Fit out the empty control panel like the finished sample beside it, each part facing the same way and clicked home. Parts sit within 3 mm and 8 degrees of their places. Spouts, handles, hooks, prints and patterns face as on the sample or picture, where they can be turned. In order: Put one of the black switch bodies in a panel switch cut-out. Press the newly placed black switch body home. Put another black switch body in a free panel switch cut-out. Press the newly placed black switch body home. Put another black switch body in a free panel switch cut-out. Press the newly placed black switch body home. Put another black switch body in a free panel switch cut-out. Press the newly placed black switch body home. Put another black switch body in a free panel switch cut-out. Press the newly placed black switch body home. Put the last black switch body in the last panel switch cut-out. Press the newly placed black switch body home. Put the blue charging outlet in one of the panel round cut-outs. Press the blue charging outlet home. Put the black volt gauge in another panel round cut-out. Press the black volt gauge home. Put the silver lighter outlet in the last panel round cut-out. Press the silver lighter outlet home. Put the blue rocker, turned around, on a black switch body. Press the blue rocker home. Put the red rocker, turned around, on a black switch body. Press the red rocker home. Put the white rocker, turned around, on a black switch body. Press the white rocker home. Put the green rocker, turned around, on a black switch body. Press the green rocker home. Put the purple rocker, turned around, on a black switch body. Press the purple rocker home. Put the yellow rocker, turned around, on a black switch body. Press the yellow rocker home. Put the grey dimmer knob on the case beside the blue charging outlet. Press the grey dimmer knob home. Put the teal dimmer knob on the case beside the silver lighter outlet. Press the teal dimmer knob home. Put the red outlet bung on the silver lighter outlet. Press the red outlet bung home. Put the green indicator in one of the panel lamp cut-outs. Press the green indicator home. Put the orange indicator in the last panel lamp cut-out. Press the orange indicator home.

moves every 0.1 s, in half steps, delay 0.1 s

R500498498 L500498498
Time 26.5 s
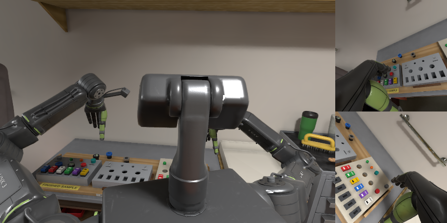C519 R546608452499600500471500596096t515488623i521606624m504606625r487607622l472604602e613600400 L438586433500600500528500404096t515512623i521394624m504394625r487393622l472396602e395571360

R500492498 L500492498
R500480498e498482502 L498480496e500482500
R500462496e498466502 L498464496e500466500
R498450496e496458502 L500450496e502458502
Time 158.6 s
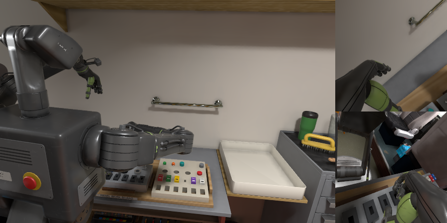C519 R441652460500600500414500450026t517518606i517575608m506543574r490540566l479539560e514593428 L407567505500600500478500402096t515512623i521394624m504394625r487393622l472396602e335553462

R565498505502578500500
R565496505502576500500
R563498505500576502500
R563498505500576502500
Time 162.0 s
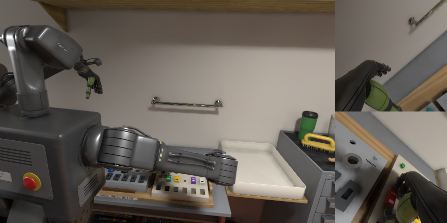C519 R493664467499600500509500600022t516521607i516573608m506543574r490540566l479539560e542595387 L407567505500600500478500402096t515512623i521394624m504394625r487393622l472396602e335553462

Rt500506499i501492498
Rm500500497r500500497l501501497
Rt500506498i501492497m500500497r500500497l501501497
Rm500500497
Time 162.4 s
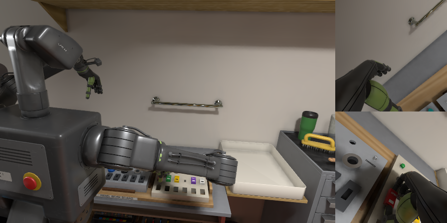C519 R493664467499600500509500600021t516522606i517571608m506543571r490540563l479539556e542595387 L407567505500600500478500402096t515512623i521394624m504394625r487393622l472396602e335553462

Rm500500497r500500497l500500498
Rt501506499m500500497l500500498
R498492498m500500497r500501497l500500498e502492504
R498488498
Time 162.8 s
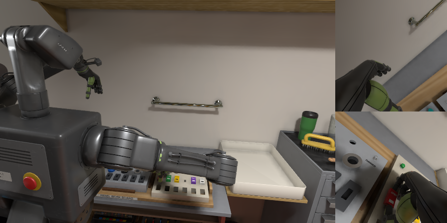C519 R493664467499600500509500600021t516522606i517571608m506544567r490540559l479540553e542595387 L407567505500600500478500402096t515512623i521394624m504394625r487393622l472396602e335553462

R498480498m500500497l500501499
R498472498500498500500t500506498m500501498r499501499l500501499
R492456499502488500500
R482448498500474500500
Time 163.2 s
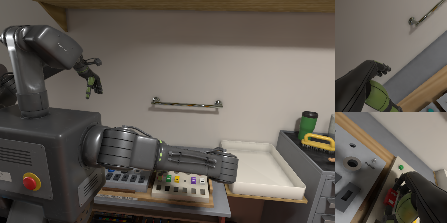C519 R493660467499600500508500600021t517522607i517571607m506544564r490541557l479540552e543593387 L407567505500600500478500402096t515512623i521394624m504394625r487393622l472396602e335553462

R466458497500452500500m500501499r500501499l500501499
R451476496500434500500
R446490497500424500500
R446496499500422500500e495480535
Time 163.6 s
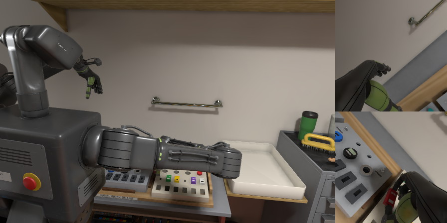C519 R486652466499600500475499597021t517522606i517571607m506545563r490542556l478541551e545588387 L407567505500600500478500402096t515512623i521394624m504394625r487393622l472396602e335553462

R446498497500422500500
R446498497500422500500
R444498497500420500500
R443498495500420500500
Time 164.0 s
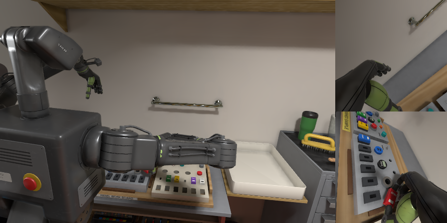C519 R474652466499600500425499566022t517522606i517571607m506545563r490542556l478542551e542585395 L407567505500600500478500402096t515512623i521394624m504394625r487393622l472396602e335553462

R443498495500422500500
R441498493498420500500
R441498493500420500500
R443498495500422500500
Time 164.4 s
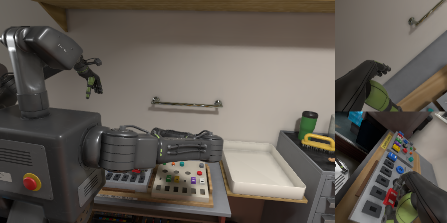C519 R462652465500600499401500512022t517522606i517571607m506545563r490542556l478542551e535588409 L407567505500600500478500402096t515512623i521394624m504394625r487393622l472396602e335553462

R443498495500422500500e432508574
R443498495500420500500e426500572
R445498495500422500500
R445498493500422500500
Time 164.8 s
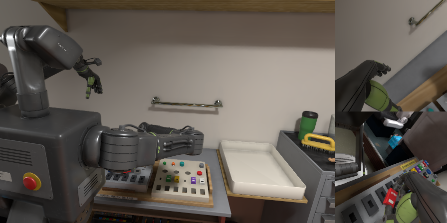C519 R450652464500600500411500454022t517522606i517571607m506545563r490542556l478542551e520590424 L407567505500600500478500402096t515512623i521394624m504394625r487393622l472396602e335553462

R445498493500422500500
R445498493500422498500
R449500492500426498500e401492544
R453500494500434500500e411490534
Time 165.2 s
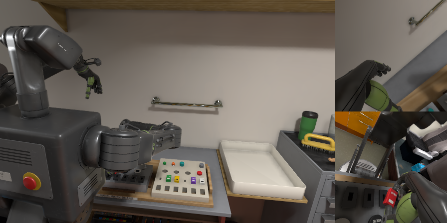C519 R438652462500600500453500412022t517522606i517571607m506545563r490542556l478542551e500591437 L407567505500600500478500402096t515512623i521394624m504394625r487393622l472396602e335553462

R465504495500450500500e431496520
R480508496502468500500
R492506497502484500500
hold
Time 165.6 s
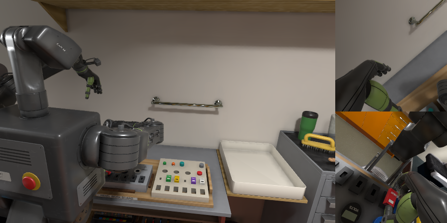C519 R430653462501600500490500401022t517522606i517571607m506545563r490542556l478542551e485590441 L406567505500600500478500402096t515512623i521394624m504394625r487393622l472396602e335553462

hold
hold
R502504496502500498500
R502510496506498498500
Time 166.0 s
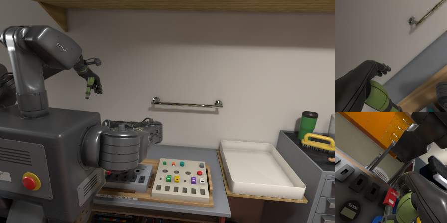C519 R429654461501600500492500400022t517522606i517571607m506545563r490542556l478542551e484590442 L407567505500600500478500402096t515512623i521394624m504394625r487393622l472396602e335553462

R500512496
R502510498
R502510498
R502508498
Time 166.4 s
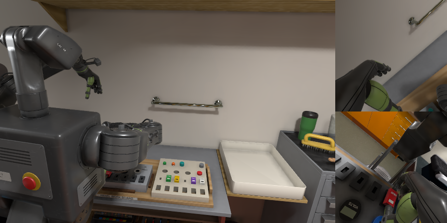C519 R429656461502600503493503400022t517522606i517571607m506545563r490542556l478542551e484591441 L407567505500600500478500402096t515512623i521394624m504394625r487393622l472396602e335553462

hold
hold
Rt499504499i501494498r500501500
Rt500502500i501498500
Rt500499500i500501500r500499500
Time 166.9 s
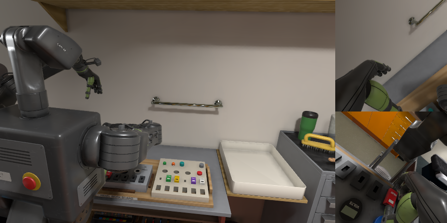C519 R429658461502600503493503400022t517522606i517571607m506545563r490542556l478542551e484592441 L407567505500600500478500402096t515512623i521394624m504394625r487393622l472396602e335553462

Rt499496500i499503500r500499500
Ri499503500
Rt500498500
Rm500499504r500499502l500499501
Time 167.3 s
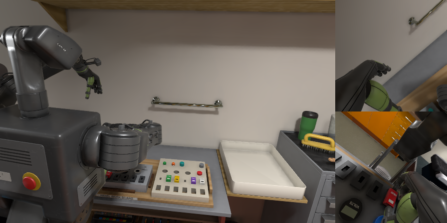C519 R429658461502600503493503400026t516519606i516574608m506545563r490542556l478542551e484592441 L407567505500600500478500402096t515512623i521394624m504394625r487393622l472396602e335553462

Ri500501500m500499506r500499506l500498505
R502494498m500500506r500499505l500499504
R502484498m500500506l501498504
R501474494m500499505r500500502l501499504
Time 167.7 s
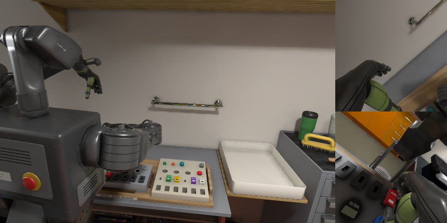C519 R429657461502600503493503400027t517518607i516575608m506544568r490541561l478540555e484592441 L407567505500600500478500402096t515512623i521394624m504394625r487393622l472396602e335553462

R500478480498500500500t499500500m500499504r500500502l501500504
R501488468496500502500r500500502
R501500470r500500502
R500506480498500502500m500500501r500500502l500500501
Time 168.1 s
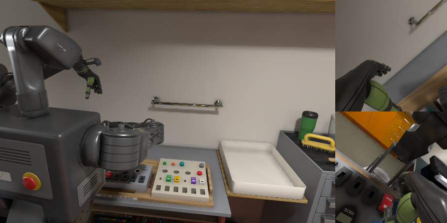C519 R429654458501600501493502400026t516518606i516575608m506543574r490540563l479539559e487591441 L407567505500600500478500402096t515512623i521394624m504394625r487393622l472396602e335553462

R501514488r500500502
R501518494e494504501
R502522496
R502526496
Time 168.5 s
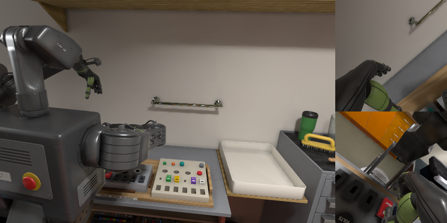C519 R429655456500600501493501400026t516519606i516575608m506543574r490540566l479539560e488592440 L407567505500600500478500402096t515512623i521394624m504394625r487393622l472396602e335553462

R501530494
R501532492
R503532492494500499500t500497502
hold
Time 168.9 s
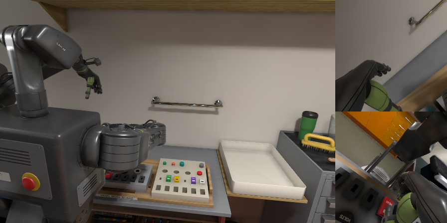C519 R429656456500600503493503400024t516520605i516575608m506543574r490540566l479539560e488591440 L407567505500600500478500402096t515512623i521394624m504394625r487393622l472396602e335553462

Rt500496502
hold
R503528492t500495503
R503508492
R505488492494504499500t499494503
R528480496496520500500
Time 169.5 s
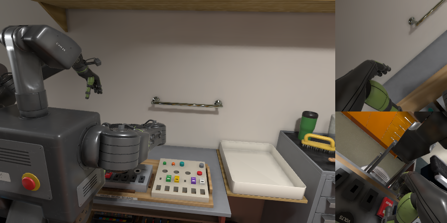C519 R429655456500600503493503400026t516519606i516575608m506543574r490540566l479539560e488591440 L407567505500600500478500402096t515512623i521394624m504394625r487393622l472396602e335553462

R554478499496540500500t500499500
R578486501498560502500t500503499e597494464
R593492502500574502500e614494446
R598496502500578500500t500502499e613496432
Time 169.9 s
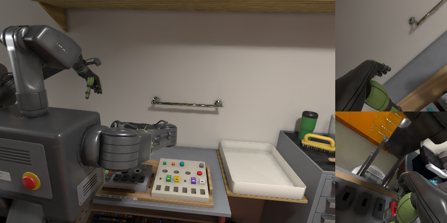C519 R439652456501600500465500406029t516516608i516575608m506543574r490540566l479539560e503590436 L407567505500600500478500402096t515512623i521394624m504394625r487393622l472396602e335553462

R598498502500578500500e602498423
R597498504500576500500e593492416
R599498504500578500500e585492409
R597498502500578500500e574490405
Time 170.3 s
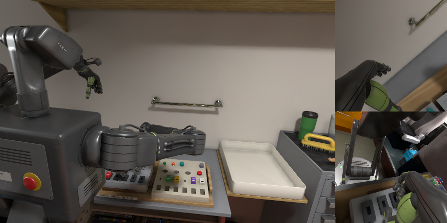C519 R461652458500600500418500443027t516518607i516575608m506543574r490540566l479539560e526589419 L407567505500600500478500402096t515512623i521394624m504394625r487393622l472396602e335553462

R598498502502578500500e563484408
R598498502502576500500e553482409
R597498502500576500500e543482410
R597498502500578500500e533482417
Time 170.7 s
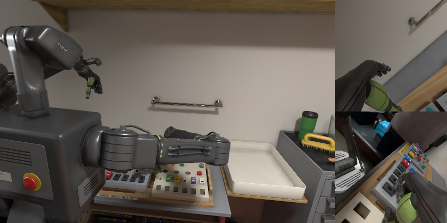C519 R483652459500600500400500499027t516518607i516575608m506543574r490540566l479539560e541586398 L407567505500600500478500402096t515512623i521394624m504394625r487393622l472396602e335553462

R597496504502578500500e526478424
R597498502502578500500e520478428
R595498502500576500500e515478435
R592498500500576500500
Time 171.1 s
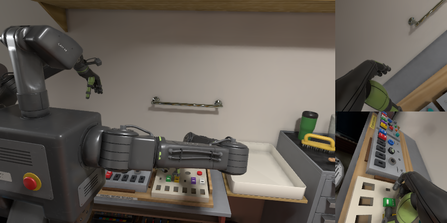C519 R505652460499600500417499555027t516518607i516575608m506543574r490540566l479539560e548581380 L407567505500600500478500402096t515512623i521394624m504394625r487393622l472396602e335553462

R594498500500578500500
R595498502502578500500
R593498502502578498500
R589506503500574498500
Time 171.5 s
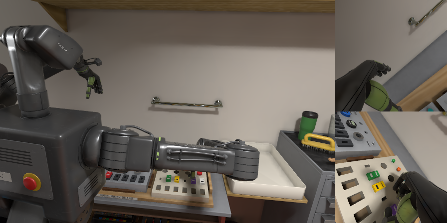C519 R526652461498600501462499592027t516518607i516575608m506543574r490540566l479539560e549577369 L407567505500600500478500402096t515512623i521394624m504394625r487393622l472396602e335553462

R578516501500564500500
R550528500500542500500
R522532500500522498500
R504520500
